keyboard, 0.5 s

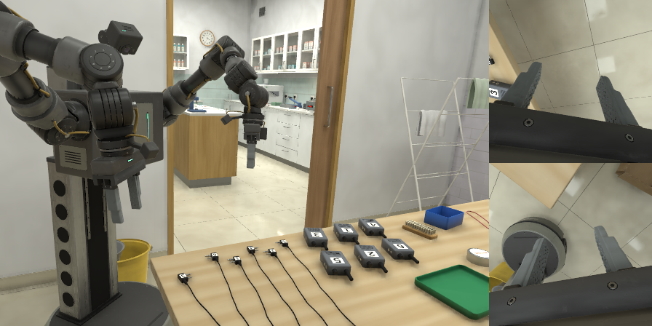R -230 262 672, 10 99 6, -24 9 -97, 59. L 30 239 1045, 0 98 -18, 7 18 98, 70. Camera 393, 1 22 98, 100 -4 0

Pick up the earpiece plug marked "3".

R> d27 f21 s15 i2 q13 l9 x11 L> d48 f30 s42 k15 q26 j9
